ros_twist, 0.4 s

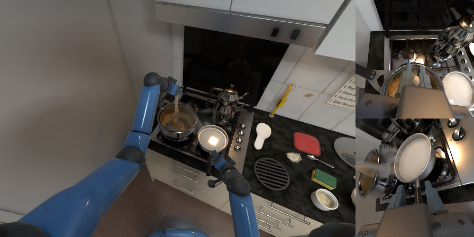R 463 -197 200, 82 8 -57, -32 -76 -56, 42. L 764 -4 366, 57 -47 -67, -64 -77 0, 14. Base. Head 0 50. Camera 108 0 911, 64 0 -77, 0 -100 0

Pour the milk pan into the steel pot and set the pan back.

right_twist: {linear: {x: 0.000, y: 0.000, z: 0.000}, angular: {x: 0.00, y: 0.00, z: 0.00}}
right_gripper: {position: 0.042}
left_twist: {linear: {x: -0.014, y: 0.090, z: 0.000}, angular: {x: 0.00, y: 0.00, z: 0.00}}
left_gripper: {position: 0.000}
cmd_vel: {linear: {x: 0.000, y: 0.000}, angular: {z: 0.000}}
head: {pan: 0.00, tilt: 0.00}
